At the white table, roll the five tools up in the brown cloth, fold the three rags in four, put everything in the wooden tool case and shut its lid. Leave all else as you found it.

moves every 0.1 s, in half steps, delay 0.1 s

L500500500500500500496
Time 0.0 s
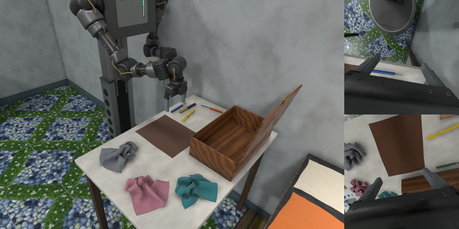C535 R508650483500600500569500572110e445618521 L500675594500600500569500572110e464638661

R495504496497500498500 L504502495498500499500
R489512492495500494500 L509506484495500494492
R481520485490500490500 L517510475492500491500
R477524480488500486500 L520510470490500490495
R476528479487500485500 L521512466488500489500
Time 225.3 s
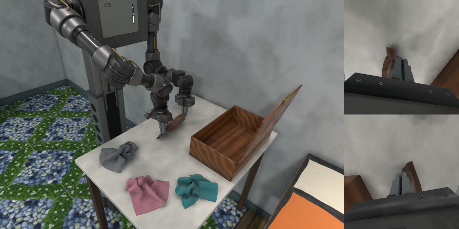C535 R495688479510599497421510561004e451587445 L527688521506600494579491439004e474640583

R533468500499504494500 L538468494496504495500
R534470498499504494500 L540468493496504495500
R535474497499504494500 L542472492496504495500
R537480498499504494500e516482509 L542478492498504496500
R535488497499504494500 L542488492
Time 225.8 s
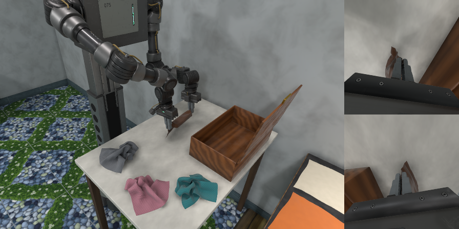C535 R502682479514599495424513563004e453583446 L535682519510599491577487437004e477640579

R536492495501504496500 L543492490498504499500
R539494492501504496500 L546494490497504498500
R543494490501504496500 L545494487498504496500
R543494490501504496500 L548494486500504497500
R544494491501504496500 L548496486500504497500
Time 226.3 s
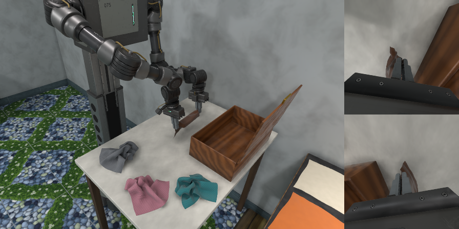C535 R512680477517598495427516566004e456581449 L546680516511599490575485435004e484638573

R543496490501504496500 L548496486
R540496490 L545496487500504497500
R537496491502502497500 L543496487498504499500
R533496493502502497500 L538496489498504499500
R528498493501504496500 L532496491498502499500
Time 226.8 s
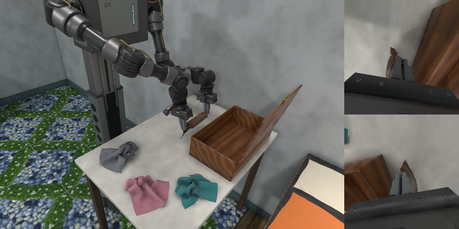C535 R522679475520598496429517568004e460581455 L558679513512599489572484433004e493636569

R522498494 L525498494500502497500
R514498498 L515498497
hold
hold
hold
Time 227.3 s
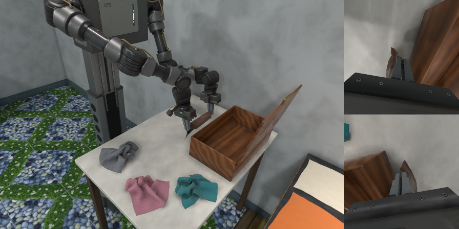C535 R526679474521598496430518569004e461581458 L562679512513598488571483432004e498634568

hold
hold
hold
hold
hold
R497508500 L497508500
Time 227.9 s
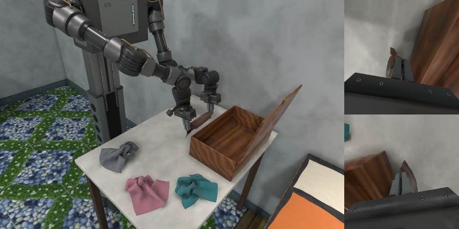C535 R526679474521598496430518569004e461581458 L562679512513598488571483432004e497634568

R496518502 L497518500
R496526505502500501500 L496526502
R496526505 L498526503499502502500
R496526505 L496526505
R494524505 L495522504
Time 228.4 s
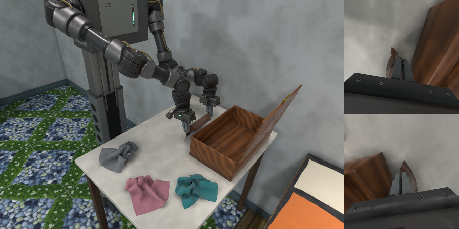C535 R525684474520598497430517569004e461584460 L561684512512599488571483432004e498635569

R491520508 L491518506
R490516507 L491516508
R488514509503500500500 L490514510
R489512512 L487512513502500501500
R486510515502500501500 L485510513503500502500
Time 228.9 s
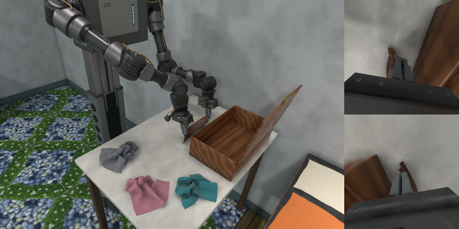C535 R523689476520598498430516569004e460587461 L559688514512599488571483432004e497635572

R485510516 L485510513
R485510513502500501500 L485510513503500502500
R486510512502500501500 L485510513
R486510515e500502500 L485510513503500502500
R486510515502500501500 L486510512
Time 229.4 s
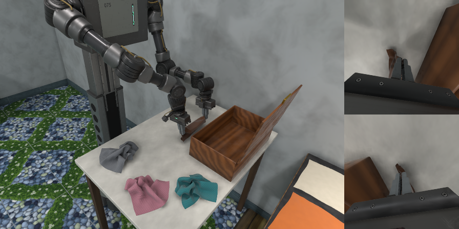C535 R520691480519598498430515569004e458589461 L556691517510599491571486431004e494636574

R487510513 L487510513502500504500
R486510512502500501500 L487510513
R486510512502498501500 L486510512502500504500
R486510512503498502500 L486510512503500502500
R486510512 L486510512503500502500
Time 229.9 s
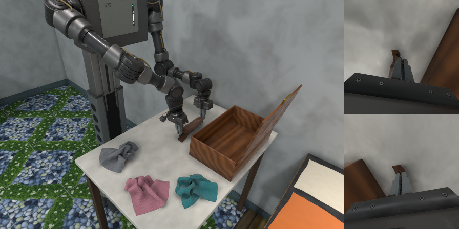C535 R516694483518598500429513569004e458591461 L552694520507599493572490431004e491638575

R486510512500500503500 L487510513503500502500
R489508512500500503500 L489510512503500502500
R489508512 L489510512503500502500
R487510513502500501500 L487510513503500502500
R486510512502500501500 L487508513502500504500
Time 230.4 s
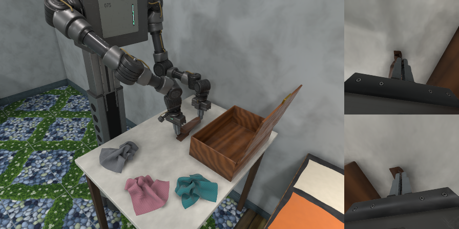C535 R514696486516599501429511569004e457592462 L550696523505600495572493431004e490638577

R487510510503500502500 L487508510
R488508509 L488508509503502502500
R490508510 L488510509503502502500
R490508510502500501500 L490508510503500502500
R491508508 L490508510502500504500
